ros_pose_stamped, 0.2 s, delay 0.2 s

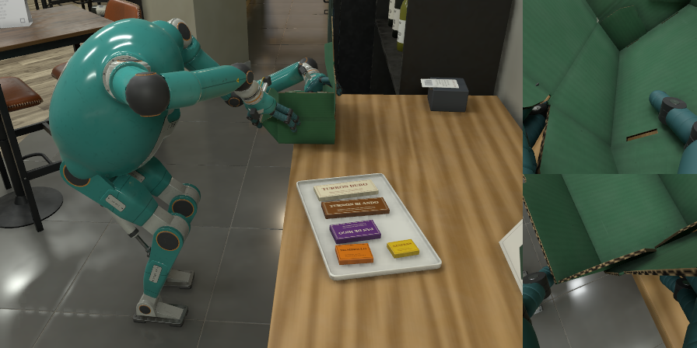R 477 -143 846, 34 51 -79, 92 -36 16, 102, tips 0 -59 146, 12 63 147, -12 58 147. L 611 87 826, 26 -95 -15, -74 -9 -66, 87, tips 0 48 146, 12 -58 147, -12 -54 147. Base. Camera 615 -1523 1487, -12 86 -50, 99 11 -3
right_pose: {position: {x: 0.4774, y: -0.1432, z: 0.8458}, orientation: {x: -0.769, y: -0.553, z: -0.302, w: 0.112}}
right_gripper: {position: 0.1024}
right_thumb: {thumb_x: 0.0000, thumb_y: -0.0590, thumb_z: 0.1459}
right_index: {index_x: 0.0115, index_y: 0.0626, index_z: 0.1468}
right_middle: {middle_x: -0.0115, middle_y: 0.0582, middle_z: 0.1467}
left_pose: {position: {x: 0.6114, y: 0.0867, z: 0.8256}, orientation: {x: 0.396, y: -0.648, z: 0.624, w: 0.184}}
left_gripper: {position: 0.0871}
left_thumb: {thumb_x: 0.0000, thumb_y: 0.0482, thumb_z: 0.1463}
left_index: {index_x: 0.0115, index_y: -0.0579, index_z: 0.1466}
left_middle: {middle_x: -0.0115, middle_y: -0.0542, middle_z: 0.1471}
base: {forward: 0.0000, left: 0.0000, turn_left: 0.000}

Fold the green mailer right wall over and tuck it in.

right_pose: {position: {x: 0.5166, y: -0.1392, z: 0.8655}, orientation: {x: -0.747, y: -0.540, z: -0.384, w: 0.047}}
right_gripper: {position: 0.0945}
right_thumb: {thumb_x: 0.0000, thumb_y: -0.0611, thumb_z: 0.1458}
right_index: {index_x: 0.0115, index_y: 0.0511, index_z: 0.1468}
right_middle: {middle_x: -0.0115, middle_y: 0.0494, middle_z: 0.1467}
left_pose: {position: {x: 0.6155, y: 0.0847, z: 0.8096}, orientation: {x: 0.384, y: -0.659, z: 0.628, w: 0.154}}
left_gripper: {position: 0.0978}
left_thumb: {thumb_x: 0.0000, thumb_y: 0.0598, thumb_z: 0.1454}
left_index: {index_x: 0.0115, index_y: -0.0565, index_z: 0.1468}
left_middle: {middle_x: -0.0115, middle_y: -0.0546, middle_z: 0.1470}
base: {forward: 0.0001, left: 0.0001, turn_left: 0.000}
